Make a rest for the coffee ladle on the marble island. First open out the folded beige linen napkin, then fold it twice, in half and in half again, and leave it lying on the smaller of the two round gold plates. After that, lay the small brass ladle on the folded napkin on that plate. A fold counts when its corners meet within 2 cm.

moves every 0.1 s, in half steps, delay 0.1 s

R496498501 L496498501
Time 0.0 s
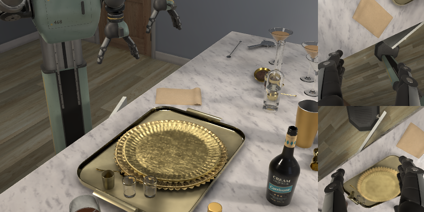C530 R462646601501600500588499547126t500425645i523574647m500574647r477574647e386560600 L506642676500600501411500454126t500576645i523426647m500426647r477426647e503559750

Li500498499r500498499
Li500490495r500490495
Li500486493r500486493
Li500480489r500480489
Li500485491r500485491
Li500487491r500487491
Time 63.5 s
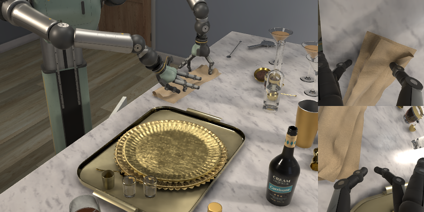C530 R527695627560576522577451459014t500483645i523603629m500515646r477601631e409625600 L554708706500600500592500462091t500555645i523397629m500447646r477399630e519588752

R480498510510512513500t500496500 L498478501t500489500m500509500
R476496514514516514500 L498468501t500490500m500510500
R471496515515518516500 L496462501m500511500
R468496515514520517500 L497464500499502498500t500495500m500512500
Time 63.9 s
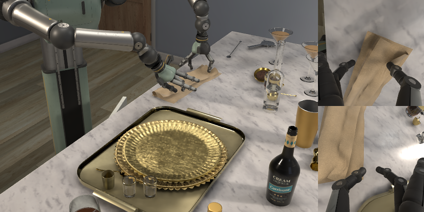C530 R523696629555580523576463447023t500479645i523603629m500520646r477601631e409626600 L554704706500600500592500462071t500545645i523397629m500457646r477399630e517584752

R468498515515520519500 L506474498500506500500t500495500m500512500
R470498516516520520500 L518488494500510500500t500493500m500512500
R471498515516520520500 L531496488500516500500t500491500m500512500
R471498515515520519500 L542494485500522500500t500489500m500506500
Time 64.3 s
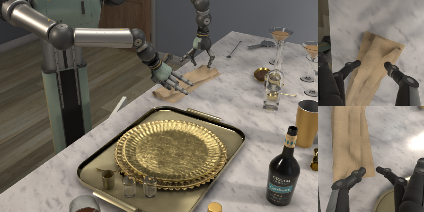C530 R516696632547585525571481432023t500479645i523603629m500520646r477601631e410626600 L557699704501600500590499457051t500539645i523397629m500471647r477399630e518584751

R471498515515518516500 L546492484500524500500t500488500m500505500
R473498514514516514500 L542492485500522500500t500488500m500504500
R480498510510512513500 L533492490502518499500t500497499i500501500m500506499r500499499
R485498507506508508500 L521494494500512497500t500491497i500503502m500517495r500501501
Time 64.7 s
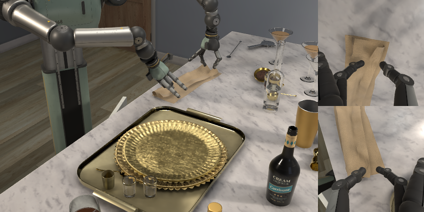C530 R511696635540587529563497422023t500479645i523603629m500520646r477601631e409628601 L567698701500600500581500442031t500527645i523397629m500478647r477399631e522590748

R491498505504504505500 L508496497499506498500t500497500i500500499m500500501r500498498
L500496500t500496499i500499499m500502499r500498498
R497496502 Lt500499501i500498499m500492502
Li500499500r500497498
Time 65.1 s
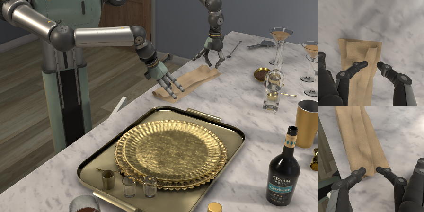C530 R510696636538588530560501420023t500479645i523603629m500520646r477601631e410628601 L570698700500600500579500438021t500523644i523398629m500484645r477399631e523590747

R496500501t500501500m500499500 L496500501t500500501m500498502r500498498
R497512502499502498500t500502500i500499501m500498500r500501499 L493510498500506500500m500500501
R498524504t500506498i500497502m500491497r500499500 L492520493500514500500t500496499i500501501m500507498r500501501
R498530504500502500500t500501500i500499500m500501500r500502498 L491528492500516500500t500499500i500500499m500501500r500499500
